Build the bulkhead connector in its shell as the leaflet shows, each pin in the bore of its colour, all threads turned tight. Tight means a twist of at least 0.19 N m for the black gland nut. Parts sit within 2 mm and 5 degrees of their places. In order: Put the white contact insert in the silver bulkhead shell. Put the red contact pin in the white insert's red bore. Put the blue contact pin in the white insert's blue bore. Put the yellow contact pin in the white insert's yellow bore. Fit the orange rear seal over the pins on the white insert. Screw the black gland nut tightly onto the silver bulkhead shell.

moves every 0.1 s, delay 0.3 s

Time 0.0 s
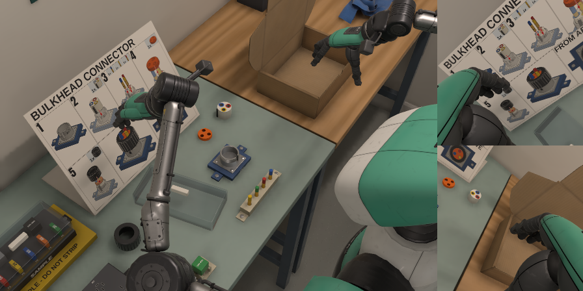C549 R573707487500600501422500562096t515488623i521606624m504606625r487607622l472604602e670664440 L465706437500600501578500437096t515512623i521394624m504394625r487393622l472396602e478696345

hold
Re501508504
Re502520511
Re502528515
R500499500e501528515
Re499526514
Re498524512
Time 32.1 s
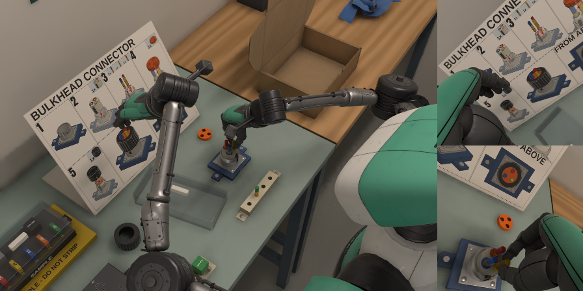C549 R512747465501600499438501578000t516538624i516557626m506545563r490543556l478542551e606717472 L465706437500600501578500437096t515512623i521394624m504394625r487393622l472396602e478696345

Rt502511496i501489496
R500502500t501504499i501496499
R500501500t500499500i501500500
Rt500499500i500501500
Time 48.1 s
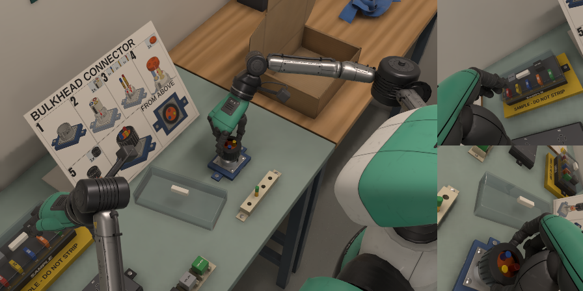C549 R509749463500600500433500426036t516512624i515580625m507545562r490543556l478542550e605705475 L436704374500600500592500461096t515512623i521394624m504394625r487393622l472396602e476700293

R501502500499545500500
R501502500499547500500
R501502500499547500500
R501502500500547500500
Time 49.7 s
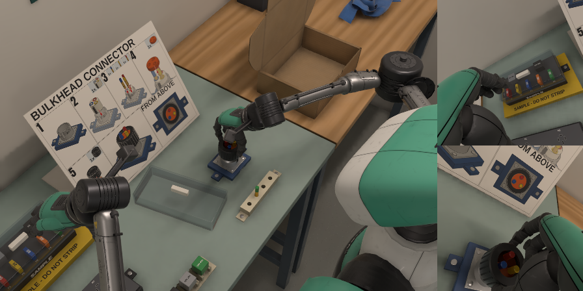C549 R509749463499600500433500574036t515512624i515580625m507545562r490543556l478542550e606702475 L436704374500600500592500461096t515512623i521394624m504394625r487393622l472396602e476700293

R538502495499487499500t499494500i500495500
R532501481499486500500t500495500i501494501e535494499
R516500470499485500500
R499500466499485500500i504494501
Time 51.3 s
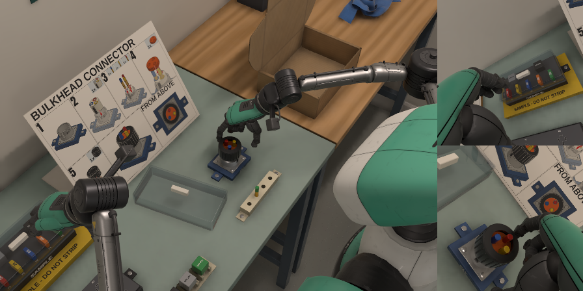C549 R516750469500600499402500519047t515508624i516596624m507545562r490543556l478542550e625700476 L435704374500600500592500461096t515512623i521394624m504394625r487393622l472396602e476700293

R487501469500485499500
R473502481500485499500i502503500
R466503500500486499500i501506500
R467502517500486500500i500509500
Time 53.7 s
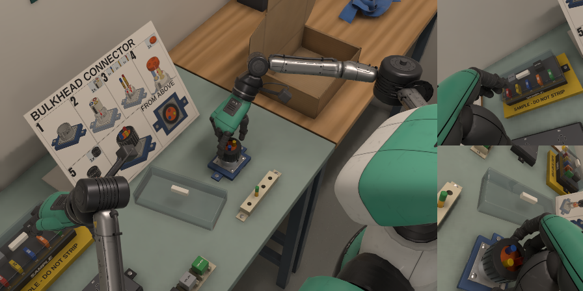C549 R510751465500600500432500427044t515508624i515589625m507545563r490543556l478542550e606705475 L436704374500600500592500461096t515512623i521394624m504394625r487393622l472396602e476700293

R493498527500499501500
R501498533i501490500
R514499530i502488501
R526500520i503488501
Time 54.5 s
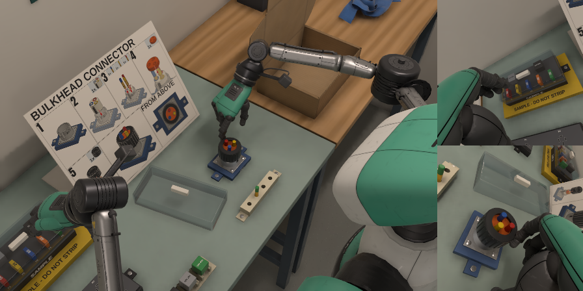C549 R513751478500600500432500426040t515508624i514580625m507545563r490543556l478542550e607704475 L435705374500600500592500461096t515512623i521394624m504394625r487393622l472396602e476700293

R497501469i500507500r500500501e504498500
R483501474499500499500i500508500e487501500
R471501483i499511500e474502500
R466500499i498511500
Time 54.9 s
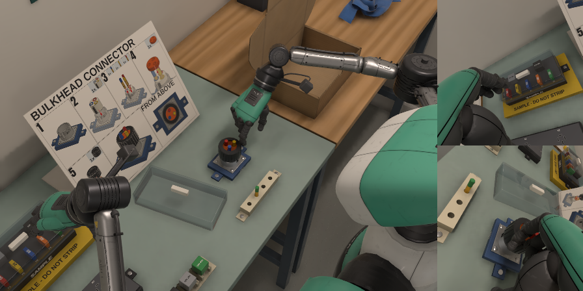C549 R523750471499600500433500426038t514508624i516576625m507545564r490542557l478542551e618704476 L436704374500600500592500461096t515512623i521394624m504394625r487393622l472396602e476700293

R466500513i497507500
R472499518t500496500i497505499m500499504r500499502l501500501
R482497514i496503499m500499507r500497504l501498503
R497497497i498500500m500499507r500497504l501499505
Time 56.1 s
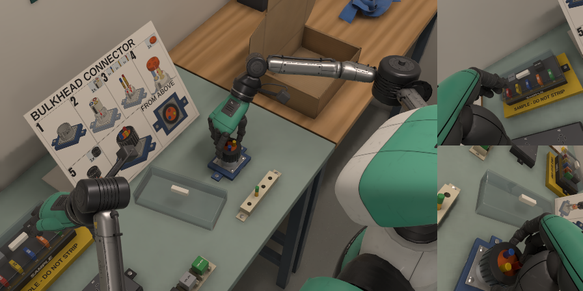C549 R509750464500600499433499426038t515511624i515585625m507543574r490540566l479539560e605705475 L436704374500600500592500461096t515512623i521394624m504394625r487393622l472396602e476700293

Rt501518498i502482498m500500497r500500497
R500500500500503500500t501520497i502480497m500500497r500500497l501500497
R500500500500518500500t501521497i502479497m500500497r500500497
R501500500500534500500m500500497r500500497l501500497e526491503
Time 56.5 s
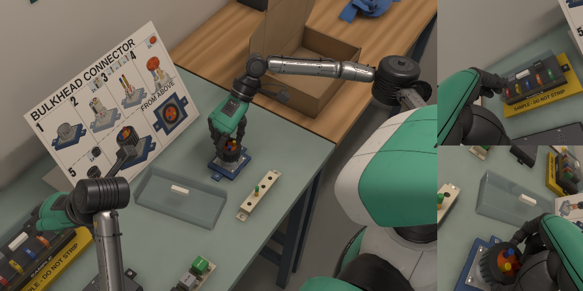C549 R509750464500600499433499426035t515513624i515582625m507544573r490540565l479539559e605705475 L436704374500600500592500461096t515512623i521394624m504394625r487393622l472396602e476700293

R501500500500543500500m500500497r500500497
R501500500500545499500m500500497r500500497l500500498
R500500500500545499500t503521497i501479497m500500497r500501497l500500498
R500501500500544500500
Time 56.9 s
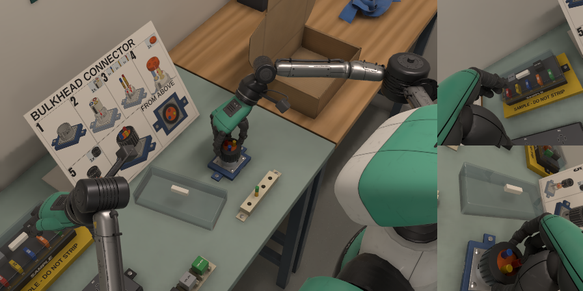C549 R509750464500600499412500452034t515513624i516582625m507544569r490540561l479539555e610704476 L436704374500600500592500461096t515512623i521394624m504394625r487393622l472396602e476700293

R500500500500539500500m500500497r500501498l500501498
R500500500500534500500
R500501500500531499500
R500500500500530499500m500501499r499501499l500501499
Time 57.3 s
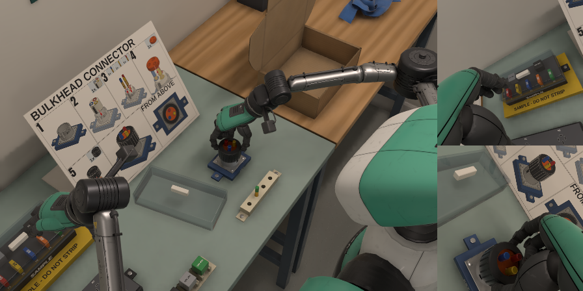C549 R509750464500600499401500513034t515513625i515581625m507544566r491541558l479539553e617700476 L436704374500600500592500461096t515512623i521394624m504394625r487393622l472396602e476700293

R500500500500530499500e482499500
R500500501500530500500
R500501501500530499500t507521497r500502499l500501499
R500500501500528499500
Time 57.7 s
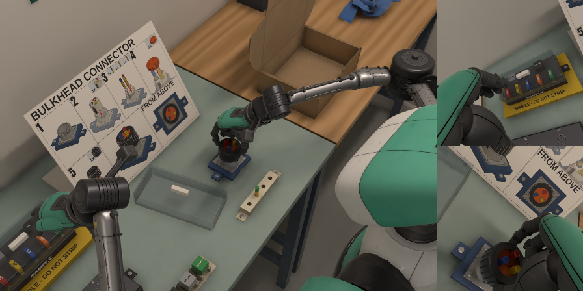C549 R509750463500600499416500554035t512513624i516581625m507544563r490541557l479541552e613701476 L436704374500600500592500461096t515512623i521394624m504394625r487393622l472396602e476700293

R500500500500498500500t509522497
Rt511522497
hold
hold
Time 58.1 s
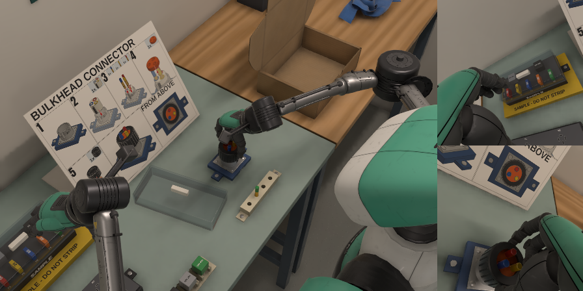C549 R509750464500600499441501581034t509513624i517581626m507545563r490543556l478542551e604702475 L436704374500600500592500461096t515512623i521394624m504394625r487393622l472396602e476700293

hold
R499500498500503500500
R499499499500506501500
hold
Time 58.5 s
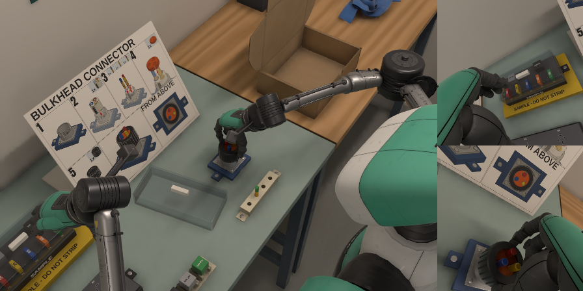C549 R509750464500600499432500573035t514513625i515581625m507545563r490543556l478542551e607702476 L436704374500600500592500461096t515512623i521394624m504394625r487393622l472396602e476700293

hold
Rt509522496i500481497
hold
hold
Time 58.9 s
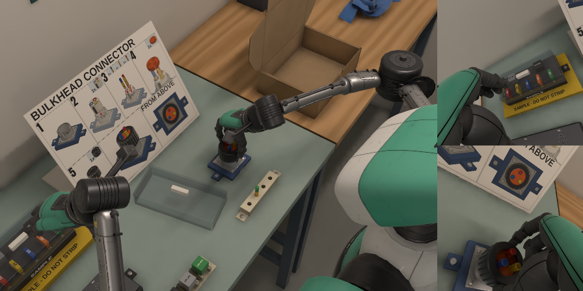C549 R509750464499600499435500576035t513513624i515581625m507545563r490543556l478542551e606702476 L436704374500600500592500461096t515512623i521394624m504394625r487393622l472396602e476700293

R499499498500501500500t505511499i500490499
Rt500500501i501500500
R499498499t500499500i500501500
Rt501499500i500501500
Rt501499500i500502500
R500499500t501498500i500502500
R500492500t502494500i500505500m500499504r500498504l500498503
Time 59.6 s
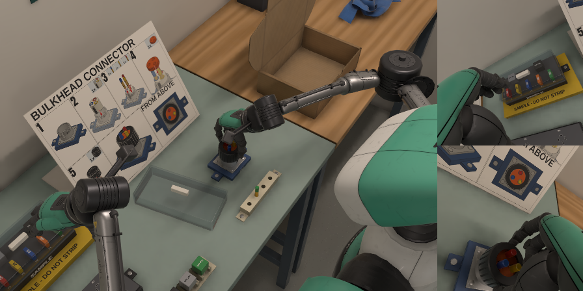C549 R509750464499600499436500577038t512511625i516582625m507545563r490543556l478542551e606702476 L436704374500600500592500461096t515512623i521394624m504394625r487393622l472396602e476700293

R501483499t502496500i500503500m500500506r500499504l500499503
R506473496t502493500i500507500m500500506r500498506l501498506e505487502
R513466493t501493500i500507500m500500506r500499505l500500503
R522464488m500499505r500500503l500500503
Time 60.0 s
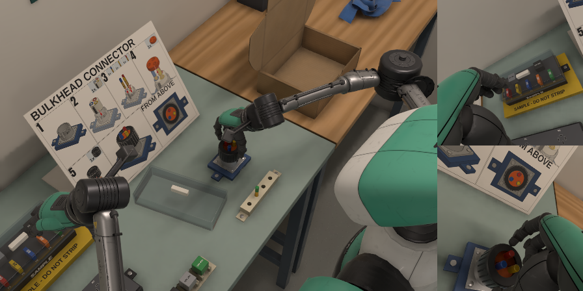C549 R509748464499600499436500577044t514507625i515586625m507544565r490542558l478541552e606701476 L436704374500600500592500461096t515512623i521394624m504394625r487393622l472396602e476700293

R528465484r500500502l500500502
R529469484r500500502
R526472485m500500501
R520479489r500500502l501500501
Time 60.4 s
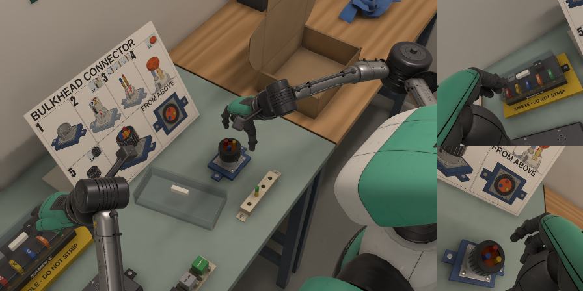C549 R515734460499600500436500577054t515500625i515594625m507543573r490541563l478540557e609696476 L436704374500600500592500461096t515512623i521394624m504394625r487393622l472396602e476700293

R513485492r500499501
R507493496500500499500r500499501
Rl500499501
hold
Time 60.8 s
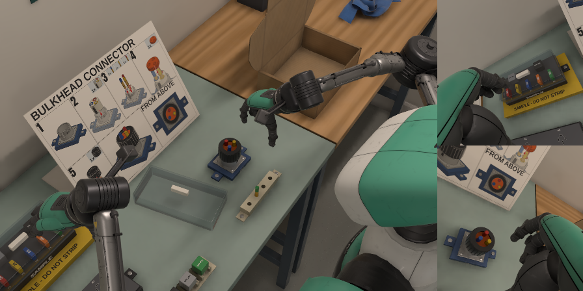C549 R525724454499600500436499577054t515499625i515594625m507543574r490541565l479540558e615692476 L436704374500600500592500461096t515512623i521394624m504394625r487393622l472396602e476700293

hold
hold
hold
hold
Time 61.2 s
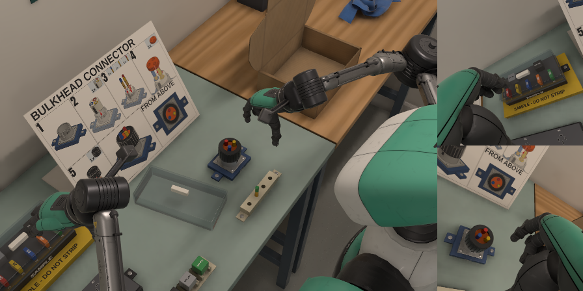C549 R526723454499600500436500577054t515499625i515594625m507543574r490540566l479539560e616692476 L436704374500600500592500461096t515512623i521394624m504394625r487393622l472396602e476700293

hold
hold
hold
hold
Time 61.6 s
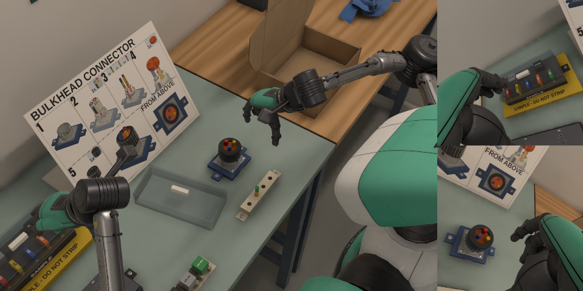C549 R526723454499600500436500577054t515499625i515594625m507543574r490540566l479539560e615692476 L436704374500600500592500461096t515512623i521394624m504394625r487393622l472396602e476700293

hold
hold
hold
hold
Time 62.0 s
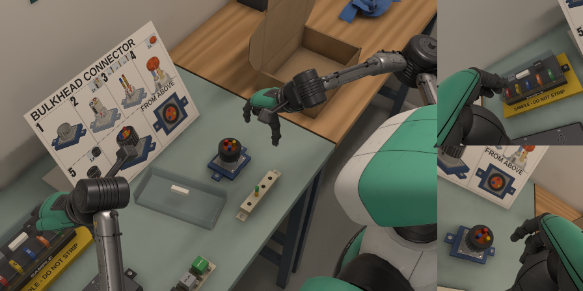C549 R526723454499600500436500577054t515499625i515594625m507543574r490540566l479539560e615692476 L436704374500600500592500461096t515512623i521394624m504394625r487393622l472396602e476700293

done
